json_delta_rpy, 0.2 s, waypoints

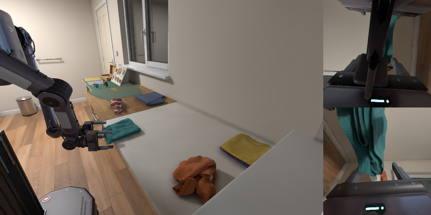R 443 -56 808, 98 -17 -8, 9 2 100, 88. L 415 79 807, 98 -17 -8, -8 -2 -100, 88. Base. Camera 458 -821 1305, 34 86 -39, 93 -37 -1

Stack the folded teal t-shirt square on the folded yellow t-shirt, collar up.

{"right": {"position": {"x": -0.2, "y": -0.2, "z": 0.2}, "rotation": {"roll": -0.1, "pitch": -0.2, "yaw": 0.0}, "grip": 0.78}, "left": {"position": {"x": -0.3, "y": 0.2, "z": 0.3}, "rotation": {"roll": 0.0, "pitch": 0.0, "yaw": -0.1}, "grip": 0.77}}
